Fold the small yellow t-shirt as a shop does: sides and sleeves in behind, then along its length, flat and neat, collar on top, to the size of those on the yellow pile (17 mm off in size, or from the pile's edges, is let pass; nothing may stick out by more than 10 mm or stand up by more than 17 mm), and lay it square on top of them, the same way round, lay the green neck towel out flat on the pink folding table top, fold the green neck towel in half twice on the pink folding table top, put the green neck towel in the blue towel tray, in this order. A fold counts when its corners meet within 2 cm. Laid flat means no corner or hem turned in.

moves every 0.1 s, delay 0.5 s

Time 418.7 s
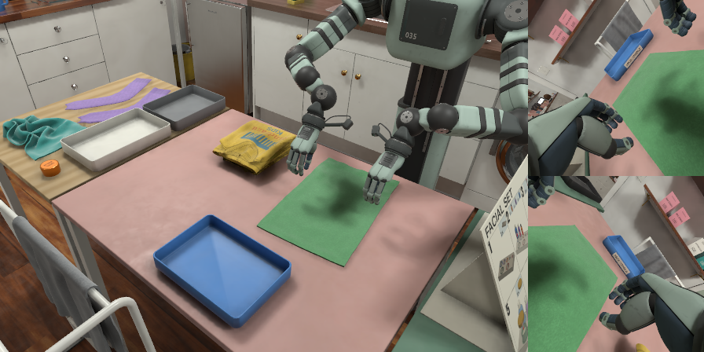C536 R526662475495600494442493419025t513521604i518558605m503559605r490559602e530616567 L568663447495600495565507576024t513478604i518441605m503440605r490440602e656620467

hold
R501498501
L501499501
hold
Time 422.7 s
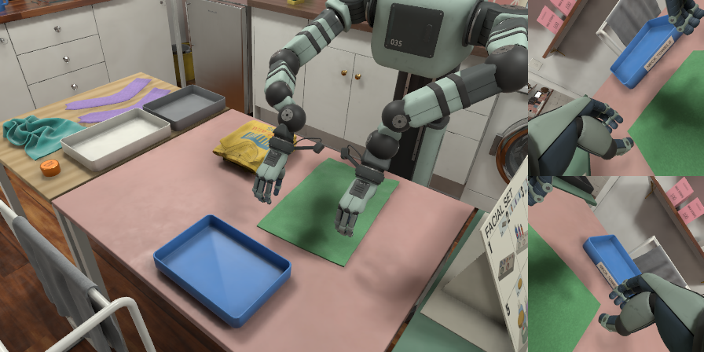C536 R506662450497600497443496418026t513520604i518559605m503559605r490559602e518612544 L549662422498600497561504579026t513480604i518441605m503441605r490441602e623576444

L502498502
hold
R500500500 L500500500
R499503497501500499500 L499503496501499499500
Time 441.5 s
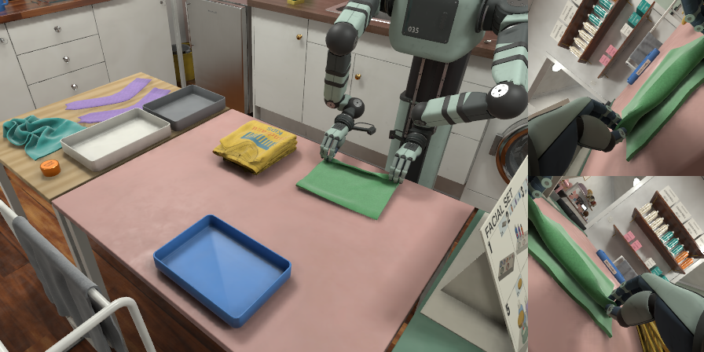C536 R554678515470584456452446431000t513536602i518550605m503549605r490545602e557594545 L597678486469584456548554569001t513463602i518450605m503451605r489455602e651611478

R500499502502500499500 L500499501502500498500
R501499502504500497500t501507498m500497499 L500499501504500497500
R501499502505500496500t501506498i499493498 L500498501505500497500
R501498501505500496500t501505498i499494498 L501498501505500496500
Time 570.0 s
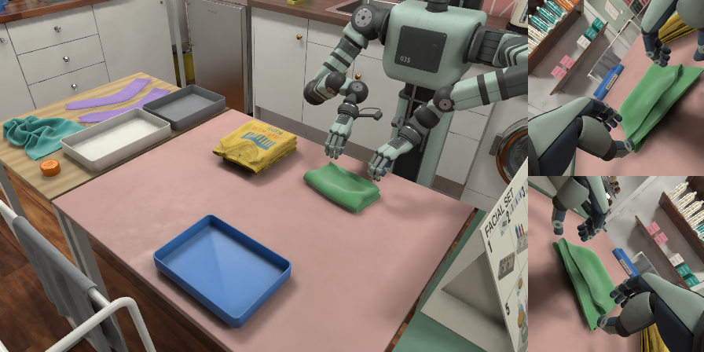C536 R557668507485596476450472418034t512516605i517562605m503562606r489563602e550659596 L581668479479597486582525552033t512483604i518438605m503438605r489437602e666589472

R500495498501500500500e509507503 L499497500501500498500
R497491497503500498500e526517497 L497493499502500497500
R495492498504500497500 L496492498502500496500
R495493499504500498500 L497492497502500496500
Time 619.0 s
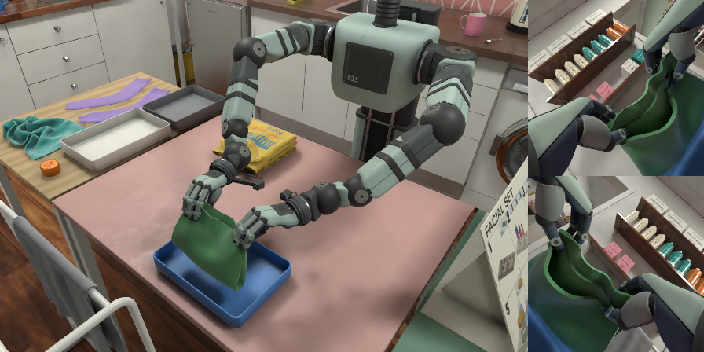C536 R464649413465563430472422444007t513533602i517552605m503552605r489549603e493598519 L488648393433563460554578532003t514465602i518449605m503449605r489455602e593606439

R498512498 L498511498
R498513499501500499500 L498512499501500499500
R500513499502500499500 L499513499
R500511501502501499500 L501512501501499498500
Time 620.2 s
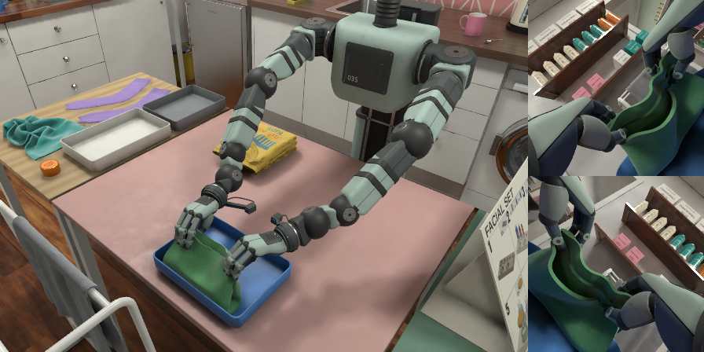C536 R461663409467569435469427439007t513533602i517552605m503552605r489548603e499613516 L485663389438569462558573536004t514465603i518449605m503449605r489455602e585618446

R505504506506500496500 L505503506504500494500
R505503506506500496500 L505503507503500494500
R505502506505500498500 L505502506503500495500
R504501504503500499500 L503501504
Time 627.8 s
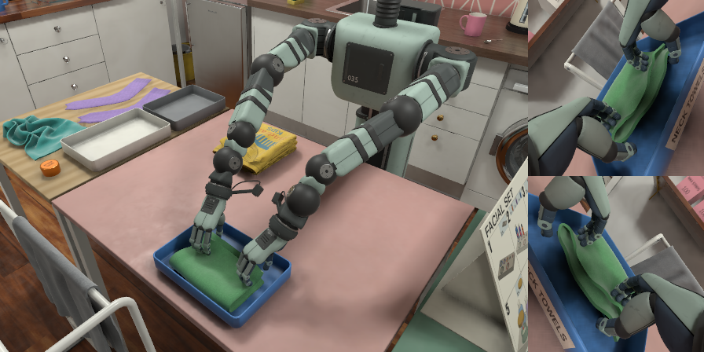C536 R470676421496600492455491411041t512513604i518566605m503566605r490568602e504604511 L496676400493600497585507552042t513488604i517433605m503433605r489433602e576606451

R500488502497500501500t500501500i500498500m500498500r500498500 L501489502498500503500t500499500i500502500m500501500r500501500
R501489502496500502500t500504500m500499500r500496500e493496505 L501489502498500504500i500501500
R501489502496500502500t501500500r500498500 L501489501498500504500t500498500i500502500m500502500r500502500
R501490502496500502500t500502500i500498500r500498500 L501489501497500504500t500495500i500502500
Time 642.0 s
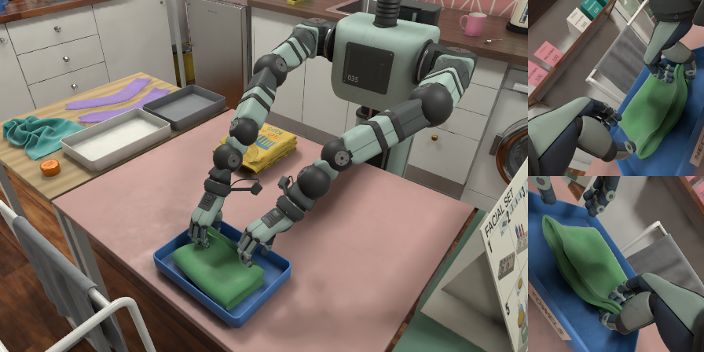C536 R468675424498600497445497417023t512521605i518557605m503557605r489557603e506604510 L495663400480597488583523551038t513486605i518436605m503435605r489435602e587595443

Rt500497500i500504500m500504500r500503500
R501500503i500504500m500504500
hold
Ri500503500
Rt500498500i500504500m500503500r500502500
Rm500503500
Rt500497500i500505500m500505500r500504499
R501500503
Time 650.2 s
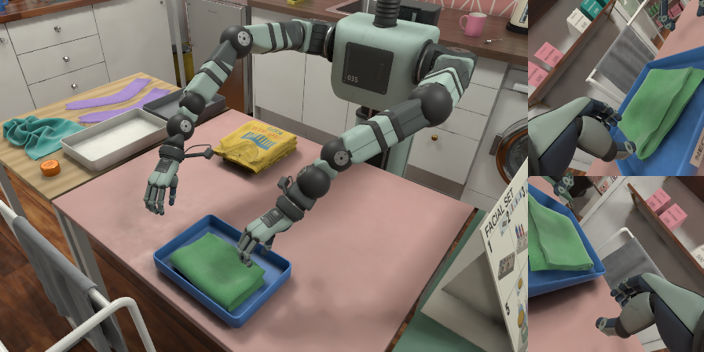C536 R439664443492597477467476409039t513514604i518565605m503566605r489566602e483591532 L495663400480597487583524550038t513486605i518436605m503435605r489435602e587595443

R522499490502507499500i500501500
R522499490503506499500
R522500490503506499500r500501500
R522500489503507499500
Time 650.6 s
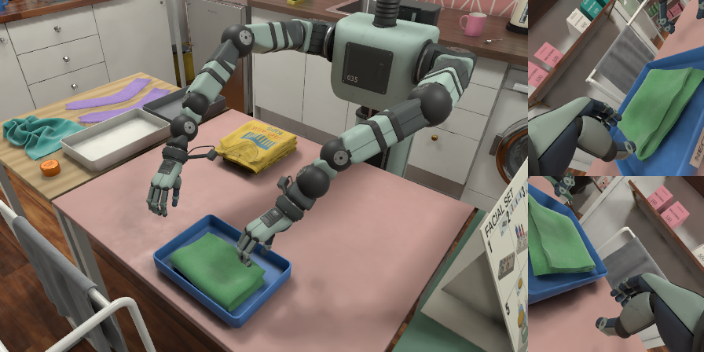C536 R442665441492597479464477409039t513514604i518565605m503566605r489566602e484590530 L495663400480597487583524550038t513486605i518436605m503435605r489435602e587595443

R521500489503506498500t500499500m500501500
R521500490502505498500
R519501491502504499500i500501500r500501500
R518501490503503499500t500499500
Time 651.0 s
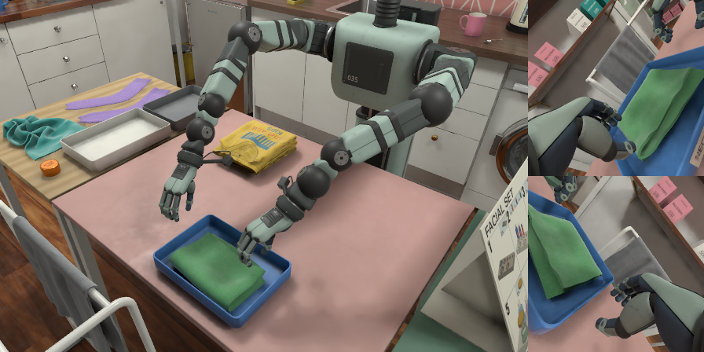C536 R451665437491598484455481413040t513513604i518566605m503566605r489566602e489587525 L495663400480597487583524550038t513486605i518436605m503435605r489435602e587595443

R517503491503502499500t500499500m500501500
R516505491502501499500i500501500
R514507491502500498500t500499500i500501500m500501500r500501500
R512510493
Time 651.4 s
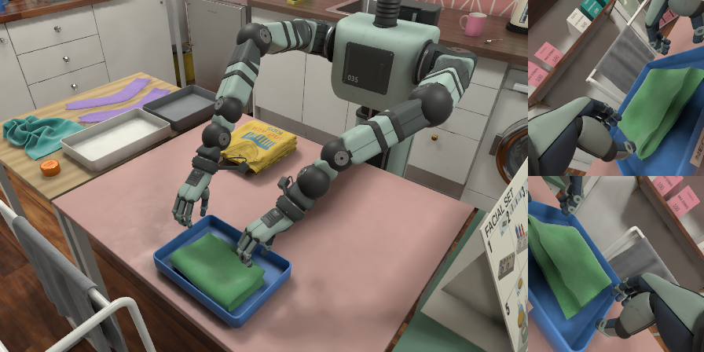C536 R461665431493599488447486417041t513512604i518566605m503567605r489567602e497587518 L495663400480597487583524550038t513486605i518436605m503435605r489435602e587595443

R508511496502500499500
R505512499502500499500
R502511501502500499500
R500510501502500498500
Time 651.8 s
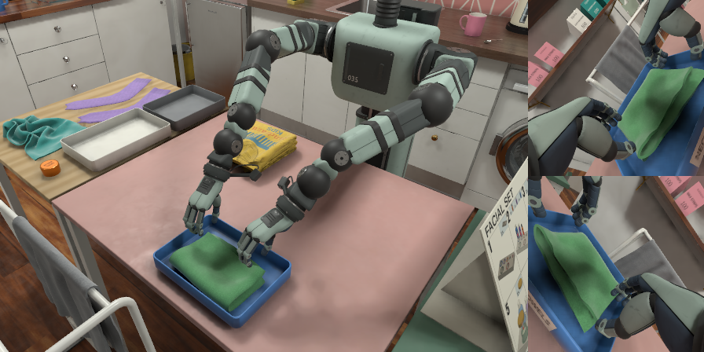C536 R468668426495600493445491417043t513512604i518567605m503567605r489568602e502591513 L495663400480597487583524550038t513486605i518436605m503435605r489435602e587595443

R500508501
R501505502501500500500
R501502502t500499500i500502500m500502500r500501500
R500502502
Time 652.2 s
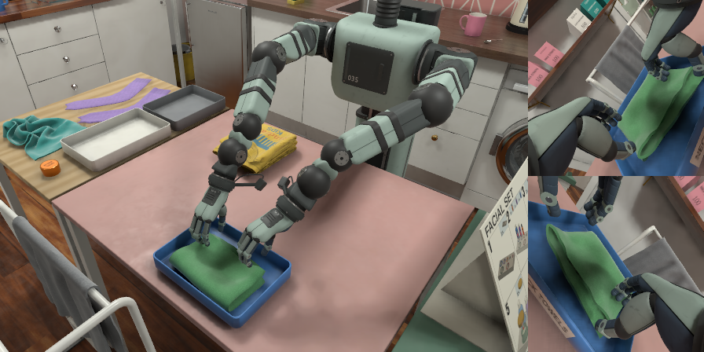C536 R470673425497600496445495417044t512511604i518567605m503568605r489568602e505597510 L495663400480597487583524550038t513486605i518436605m503435605r489435602e587595443

R500502502499500500500t500497500i500503500m500503500r500502500 L501499501
R500501501i500503500m500503500
R500500501498500501500t500497500i500505500m500504500r500503500
R500501501498500502500m500504500
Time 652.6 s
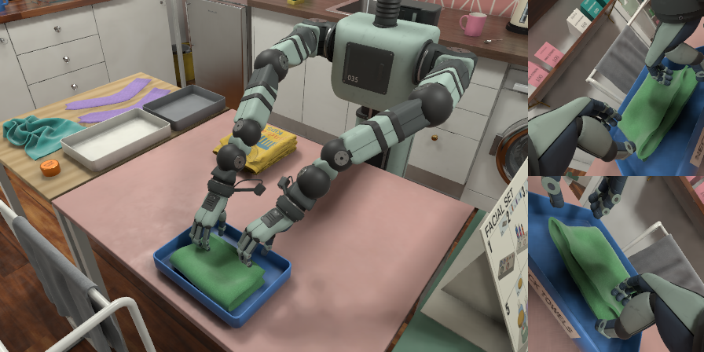C536 R470676425498600497445497417044t512511604i518567605m503568605r489568602e506600509 L495663400480597487583524550038t513486605i518436605m503435605r489435602e587595443

R500500501498500501500t500497500i500505500m500505500r500503500
R500500501498500501500i500504500
R500500501498500501500i500504500m500504501
hold
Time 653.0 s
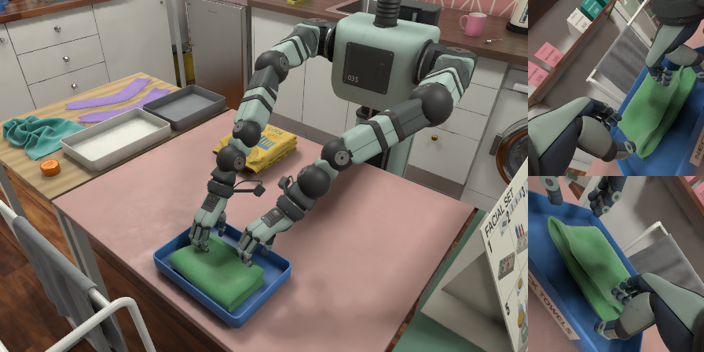C536 R470676424497600496445495417049t512508604i518570605m503570605r489570602e506601509 L495662400480597487583524550038t513486605i518436605m503435605r489435602e587595443

hold
Ri500501500m500500501
Ri500499500m500499500
R500500502499500501500i500498500m500498500
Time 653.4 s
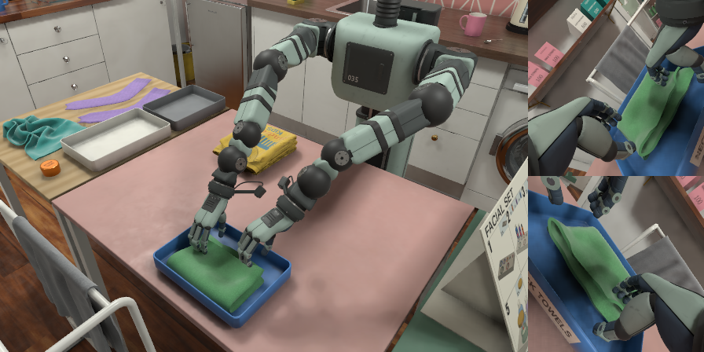C536 R470677424495600493445491417056t512506604i518574605m503574605r489573602e506601510 L495663400480597487583524550038t513486605i518436605m503435605r489435602e587595443

R500501503497500502500t500505500i500498500m500499499r500497500
R501502503495500503500t500501500m500499500r500499500
R501502502494500504500t500502500i500499500r500498500
R500502502494500504500t500504500i500496500m500498500r500496500
R500501502494500504500t501500500i500497500m500497500r500499500
R500500501495500503500t500501500i500499500m500499500r500498500
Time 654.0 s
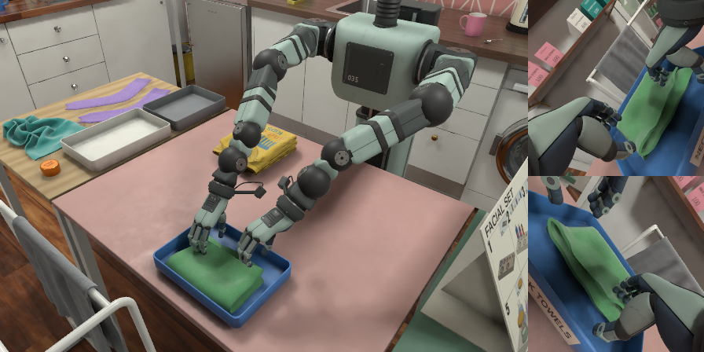C536 R469677423494599491445489417056t512506604i518574605m503575606r489573602e505600510 L495663400480597487583524550038t513486605i518436605m503435605r489435602e587595443

R500500501497500502500t500504500i500497500m500498500r500497500
R499500500497500502500
R498500500498500502500
R498499500t500504500i500497500m500498500r500497500
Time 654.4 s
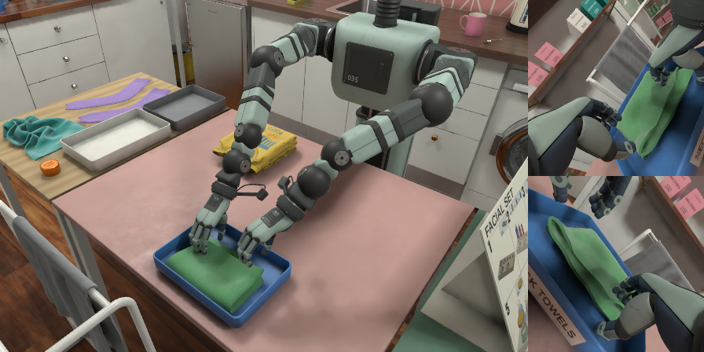C536 R469677423489598483446480418052t512508604i518573605m503574605r489571602e503599511 L495662400480597487583524550038t513486605i518436605m503435605r489435602e587595443

R499498499502500499500
R500496499504500497500t500503500i500497500m500498500r500497500
R500494500505500496500t500503500i500497500m500498500r500497500
R499494500504500497500m500498500
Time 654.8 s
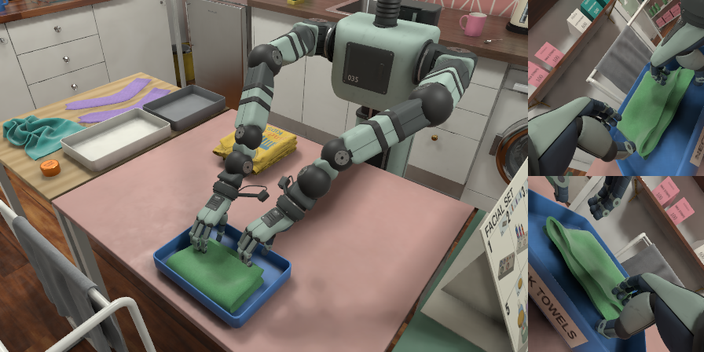C536 R469677423485596477447472420045t513512604i518570605m503571605r489567602e502598512 L495662400480597487583524550038t513486605i518436605m503435605r489435602e587595443

R499495500503500498500t500503500i500497500m500498500r500497500
R500495501502500499500m500498500
R500495501501500499500t500503499i500497500m500498500r500497500
R500495501501500499500t500503499m500497500
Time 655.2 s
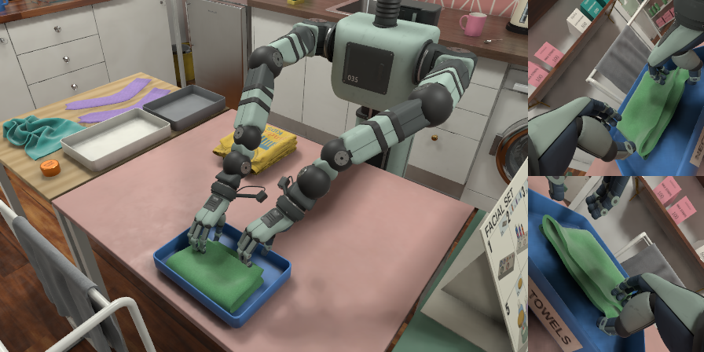C536 R468677422486597480446476419040t513515604i518567605m503569605r489565602e503599512 L495663400480597488583524550038t513486605i518436605m503435605r489435602e587595443

R500496501i500498500r500498500
Ri500498500m500498500r500498500
Rt500500501i500497500m500498500r500498500
Rt500501501i500495500m500495500
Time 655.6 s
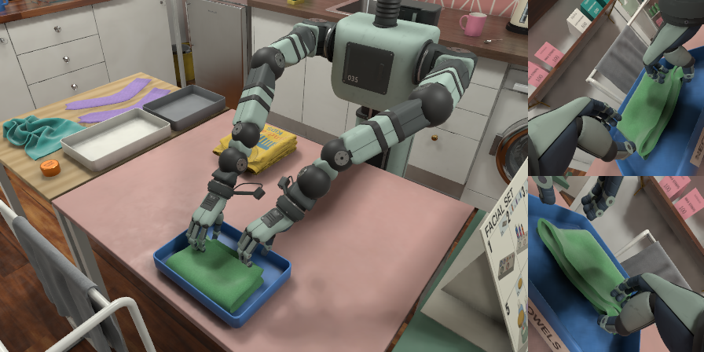C536 R468675422490598485446482418034t513518605i518564605m504566605r489562602e504599511 L495663400480597487583524550038t513486605i518436605m503435605r489435602e587595443

hold
Rm500495500
Rt500503500m499500500r500497500
Rt500505499i500498500m499500500r500495500
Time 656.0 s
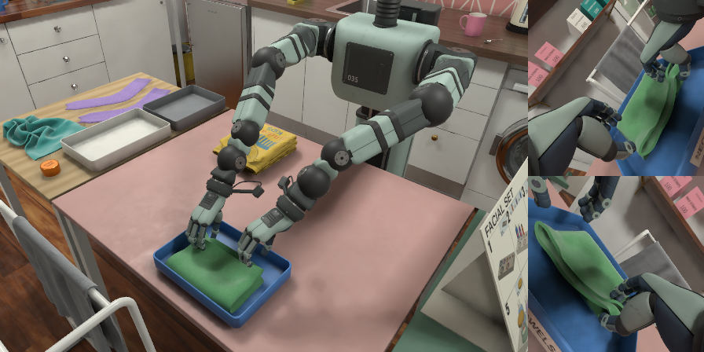C536 R467674422491599486445483418029t513521604i518561605m504564605r489559602e505599511 L495663400480597487583524550038t513486605i518436605m503435605r489435602e587595443

R500498501
Ri500498500m500499500
R500499501r500498500
Rt499500500
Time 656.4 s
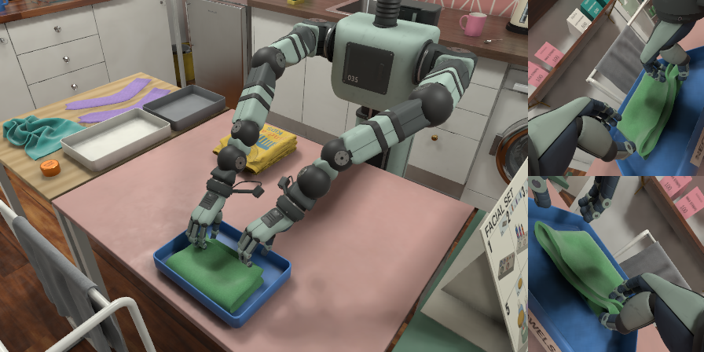C536 R467674422491599486445483418024t513522605i518557605m504558605r489558602e505599511 L495663400480597487583524550038t513486605i518436605m503435605r489435602e587595443

hold
Rt500499500
R502498502499500501500
R503498501
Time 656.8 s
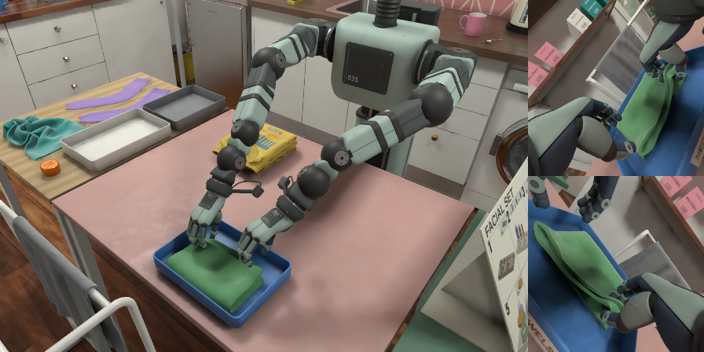C536 R467674421491599486445483418019t513526604i518555605m503559605r489553602e505600510 L495663400480597487583524550038t513486605i518436605m503435605r489435602e587595443

R503497501498500501500t500499500r500501500
R504497501498500501500i500501500m500499500r500503500
R503497500497500502500t500498500m500498500r500504500
R504497500497500502500
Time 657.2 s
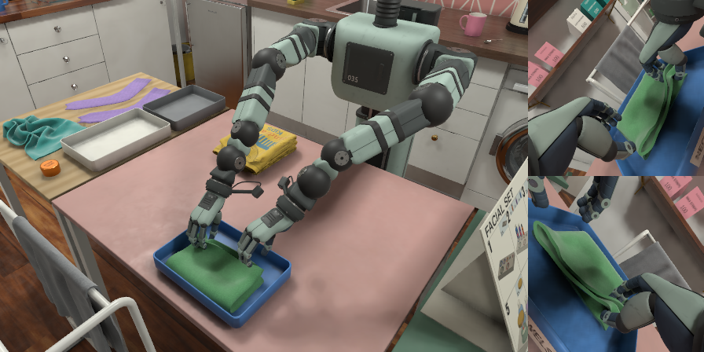C536 R467674421491599486446483418019t513525604i518555605m503558605r489552602e505600510 L495663400480597487583524550038t513486605i518436605m503435605r489435602e587595443

R504497500498500502500
R503497500498500502500
R503498501498500501500
R503498501498500501500
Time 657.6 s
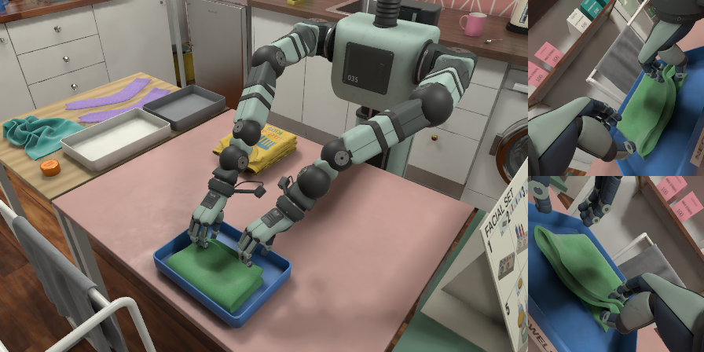C536 R468673421489598483446480418020t513524604i518555605m503558605r489554602e505598511 L495663400480597487583524550038t513486605i518436605m503435605r489435602e587595443

R502498501
hold
hold
hold
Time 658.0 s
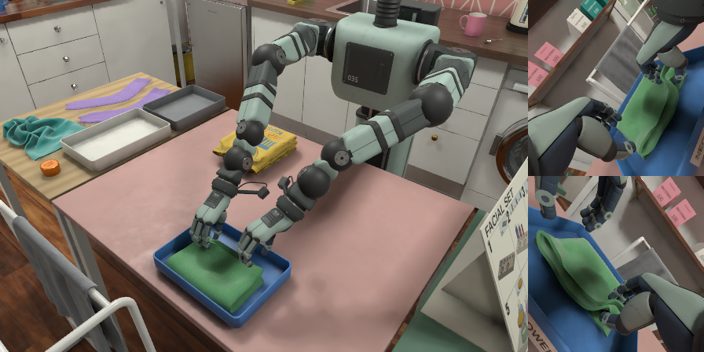C536 R469672420486597479447475419021t513522604i518556605m503556605r489556602e505597511 L495663400480597487583524550038t513486605i518436605m503435605r489435602e587595443

R501499502498500501500i500501500m500501500r500501500
R500500503497500502500t500498500i500502500r500502500
R500501504496500502500
R500501504496500502500i500502500m500502500r500502500
R499501504496500503500t500498501
R499501504497500503500i500502500m500502500r500502500
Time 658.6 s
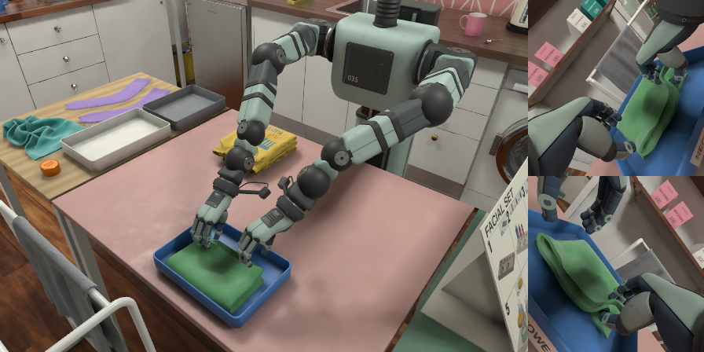C536 R470672419485596478447473420021t513522604i518556605m503556605r489556602e504596511 L495663400480597487583524550038t513486605i518436605m503435605r489435602e587595443

R500502504498500502500
R500502504498500501500t500499500m501502500r500502500
R501503504t500499500i500501500
R500503504
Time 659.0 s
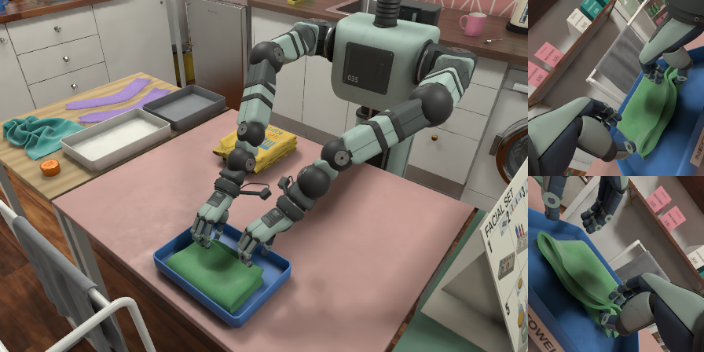C536 R469672420482594472448467421025t513521604i518558605m503558605r489559602e503596512 L495663400480597487583524550038t513486605i518436605m503435605r489435602e587595443

R500503505t500499500i500501500m500501500r500501500
R500503505t500499500i500501500
R500503504501500499500t500498500i500501500r500501500
R500503504i500501500
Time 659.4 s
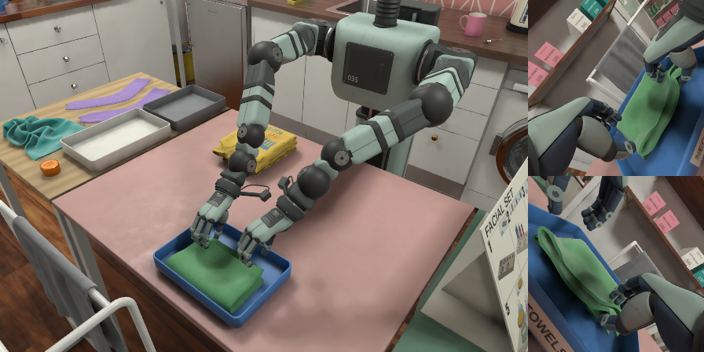C536 R469674421479593469449463422028t513519605i518560605m503560605r489561602e502596512 L495663400480597487583524550038t513486605i518436605m503435605r489435602e587595443

R500501503i500501500m500501500
R500501503501500500500i500501500r500501500
R500501502501500499500
R500501502501500499500
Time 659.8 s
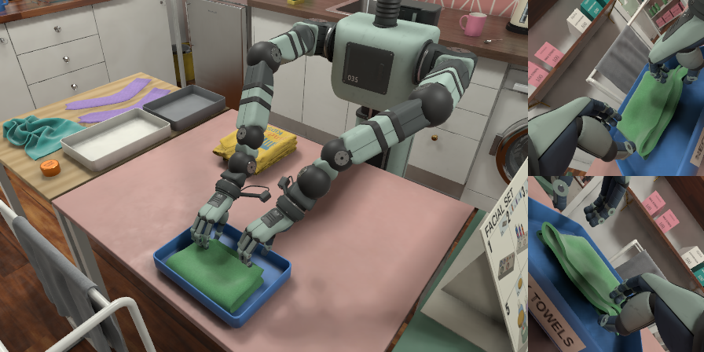C536 R469675423480593470449464422031t512518605i518561605m504561605r489562602e502597513 L495663400480597487583524550038t513486605i518436605m503435605r489435602e587595443

R500501502502500499500
hold
hold
L502501502500497501500
